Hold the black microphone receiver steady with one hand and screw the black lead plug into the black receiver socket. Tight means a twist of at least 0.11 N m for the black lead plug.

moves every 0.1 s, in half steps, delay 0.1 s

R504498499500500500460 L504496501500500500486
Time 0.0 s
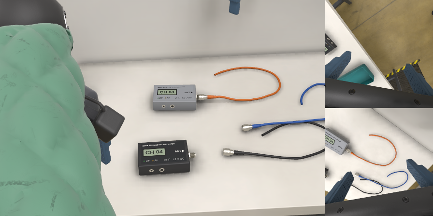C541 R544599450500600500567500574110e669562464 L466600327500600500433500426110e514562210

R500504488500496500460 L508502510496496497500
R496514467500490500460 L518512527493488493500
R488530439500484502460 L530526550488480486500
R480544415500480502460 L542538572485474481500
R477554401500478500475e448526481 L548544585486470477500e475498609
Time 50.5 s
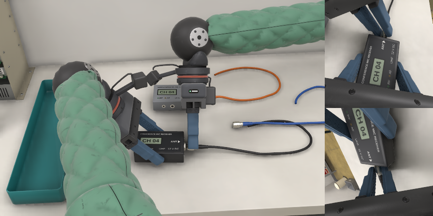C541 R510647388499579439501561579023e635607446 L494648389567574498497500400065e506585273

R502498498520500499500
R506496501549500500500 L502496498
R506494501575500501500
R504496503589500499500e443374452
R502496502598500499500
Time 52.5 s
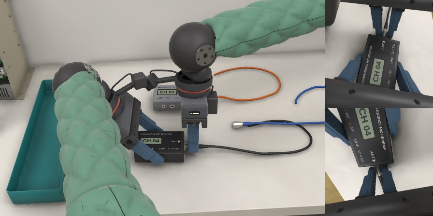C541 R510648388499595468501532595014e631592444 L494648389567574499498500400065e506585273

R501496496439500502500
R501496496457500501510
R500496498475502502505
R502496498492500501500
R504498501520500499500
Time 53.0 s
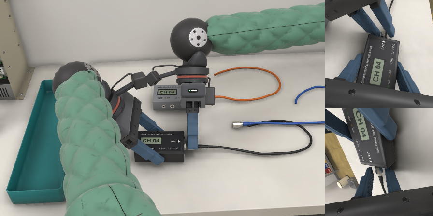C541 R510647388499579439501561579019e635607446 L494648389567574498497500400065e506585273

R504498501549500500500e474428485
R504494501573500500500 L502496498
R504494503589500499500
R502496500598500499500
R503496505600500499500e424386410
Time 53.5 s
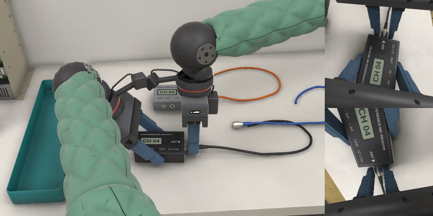C541 R510648388500600497502503600019e627580439 L494648388567574498498500400065e506585273

R504494503596500498500
R503492505584500498500
R502494502561500498500
R502494500545500500481
R504496501524500500500 L504496501
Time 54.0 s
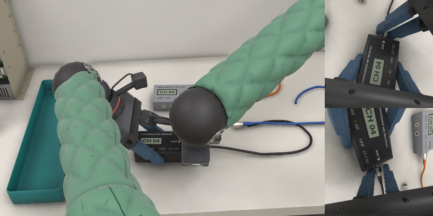C541 R510647389501581559501441581019e613562419 L494648389567574498498500400065e506585274

hold
R504498501480500501500
R502498498451500502500e527546553
R502500500425500501500
R502500498409500500500 L504496501
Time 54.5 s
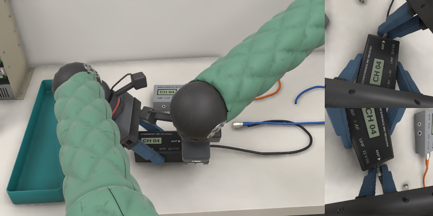C541 R510647388500593535501465593014e619567428 L494648389567574499499500400065e506585273

R501500496402500501500e555622581
R501498494398500503500
R499498494408502502500 L502496498
R501498494416502502500
R501496496439500502500e515600505
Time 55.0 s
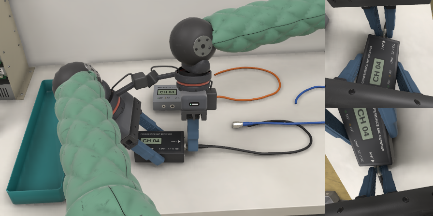C541 R510647388499589455502545589014e633598445 L494648389567575499498500400065e506585273

R501496496457500503510
R501496496475500502505
R502496498488500500500
hold
hold
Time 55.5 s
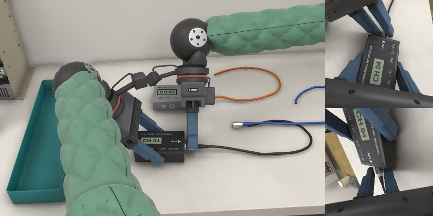C541 R510647388499578437502563578019e635607446 L494648389567574498497500400065e506585273

hold
L502496500
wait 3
R504498501524500500500
R506498503553500501500
R504496501577500501500e458390472
R504498503591500500500 L502496498
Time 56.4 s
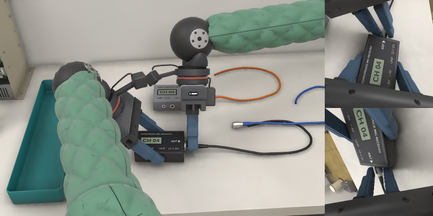C541 R510648388499591458501543591019e632593444 L494648389567574498497500400065e506585273

R502496502598500499500
R503494505600500499500e424386410
R503494505594500498500
R504492503584500498500 L504496501
R504494501563500499500
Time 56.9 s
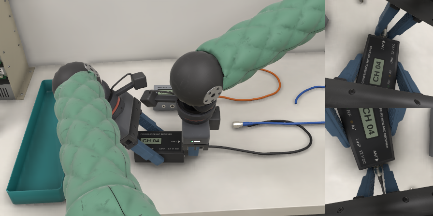C541 R510648389500592539501461592019e617565425 L494648389567574498497500400065e506585274

R502494500543500499481
R504496501524500500500
R504496501506500501500e485506481 L504496501
R502498500480500501500
R502498498451500500500
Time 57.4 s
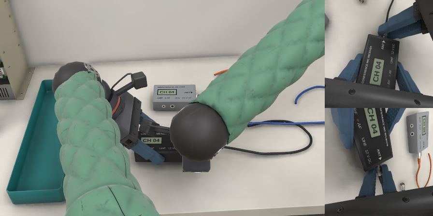C541 R510647389501579561501439579014e614561419 L494648389567574498498500400065e506585274

R502500498425500501500
R500500498408500502500e555600591
R501500496402502503500
R499498494400502503500
R501498494408500502500 L504496499
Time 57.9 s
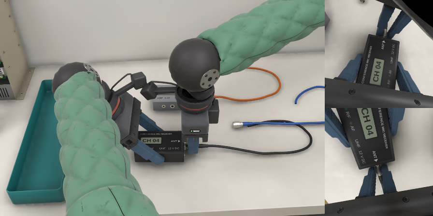C541 R510648388500600492502508600014e629585442 L494648389567574499498500400065e506585273

R501496496420500503500
R501496496437500501500e513600504
R501496496455500502510 L505496497
R500496498475502502505
R500496498494500501500
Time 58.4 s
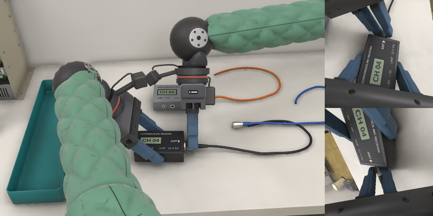C541 R510648388499579439501561579017e636606446 L494648389567575498498500400065e506585273

R504498499522500500500
R504498499549500500500 L502496500
R504496501575500501500
R504496503591500500500e445378452
R503494505598500499500
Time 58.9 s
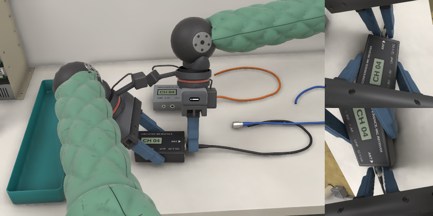C541 R510648388499596472501528596019e630587442 L494648389567574498497500400065e506585273

R501494504602500497500e423380406
R501494504594500498500
R502492502583500500500
R505494505561500500500 L502496500
R504496501545500500481
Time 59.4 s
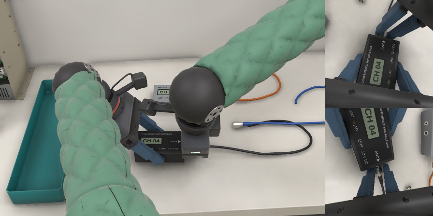C541 R510647389500587550502451587019e615562421 L494648389567574498497500400065e506585274

R504496503525502498500e469496454 L504496501
R502496498508500499500
R502498498480500501500
R502498498451500502500
R502500498425500501500 L504496501
